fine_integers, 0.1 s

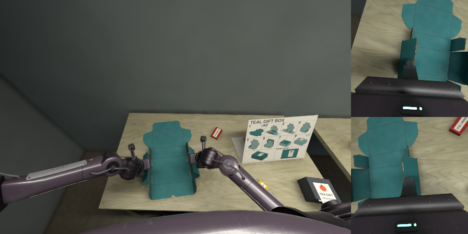R 419 -145 147, 41 11 -90, -2 -99 -13, 0. L 415 123 147, 41 -11 -91, 4 -99 14, 0. Base. Camera 130 -8 861, 64 -7 -77, -11 -99 0
41850,-14492,14699,-29482,749,-6323,0,41460,12307,14718,29494,1068,6258,0,0,0,0

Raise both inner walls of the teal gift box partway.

41828,-10367,14041,-30073,562,-6467,40,41591,8016,14156,30174,867,6396,8,5,5,4
